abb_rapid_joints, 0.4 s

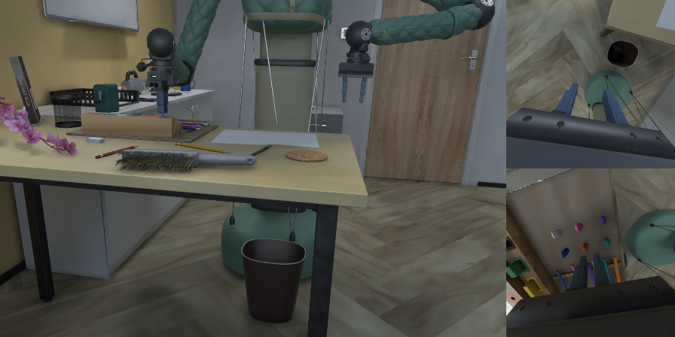R joints -2 22 -8 113 21 -105 108, 571 -321 800, 2 -1 -100, -100 5 -2, 13. L joints 8 64 -53 134 41 -82 63, 383 291 842, 0 0 -100, 0 -100 0, 46. Torso joints 858. Base. Camera 1739 190 958, -95 -17 -27, -18 98 2
T_ROB_R: MoveAbsJ [-2.3,21.7,-7.5,113.0,21.3,-105.0,108.1], vmax, fine, tool0;
T_ROB_R: g_MoveTo 12.7;
T_ROB_L: MoveAbsJ [8.3,63.9,-52.7,134.4,41.2,-81.9,62.6], vmax, fine, tool0;
T_ROB_L: g_MoveTo 45.6;
Set_torso [857.5];
Set_base [0.0,0.0,0.0];

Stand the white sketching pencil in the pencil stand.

T_ROB_R: MoveAbsJ [-1.8,22.3,-8.2,112.5,22.5,-105.8,106.4], vmax, fine, tool0;
T_ROB_L: MoveAbsJ [8.3,63.9,-52.7,134.4,41.2,-81.8,62.6], vmax, fine, tool0;
